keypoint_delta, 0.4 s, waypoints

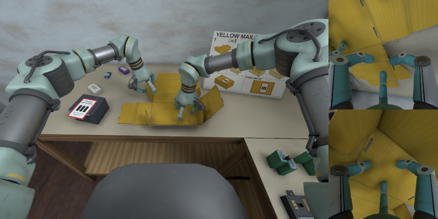R 96 503 430, 0 100 1, -100 0 -8, 65, tips 0 -39 143, 34 21 143, -35 22 143. L -73 453 536, 29 96 4, -95 29 -12, 40, tips 0 23 130, 26 -15 132, -26 -15 132. Base. Head 0 48. Camera 517, 0 74 67, 100 0 0

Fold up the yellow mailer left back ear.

R500517499511500497492501498t500502500i503511503m492500503 L468530502496501499504498500t500506504i500500500m500500500 B500500500 E499500
